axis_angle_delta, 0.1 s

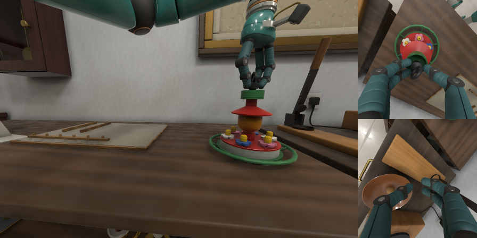R 694 -243 160, 25 31 -92, 37 85 39, 15, tips 0 -17 145, 12 16 147, -12 16 147. L 537 52 184, 0 1 -100, -86 51 1, 23, tips 0 20 145, 12 -20 146, -12 -20 146. Base. Head 31 10. Camera 172 48 144, 84 51 -17, 52 -85 0

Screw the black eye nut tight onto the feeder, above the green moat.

right position: 0.0 0.0 0.0; gripper: 1.5; thumb: 0.0 0.0 0.0; index: 0.0 0.0 0.0; middle: 0.0 0.0 0.0
left position: -0.1 -0.1 0.0; rotation: 0.00 0.00 1.00 26.8; gripper: 2.4; thumb: 0.0 0.1 0.0; index: 0.0 0.0 0.0; middle: 0.0 0.0 0.0
base: 0.0 0.0 0.0
head: -0.1 0.0
